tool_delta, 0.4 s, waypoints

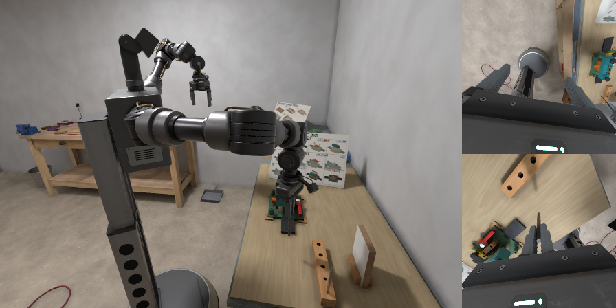R 179 496 662, 1 100 -1, -64 0 -76, 9. L -176 203 1280, 0 100 0, 81 0 -59, 110. Base. Camera 691, -2 37 93, 100 5 0

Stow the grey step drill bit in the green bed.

R380403498500500438491 L500501499 B500500500
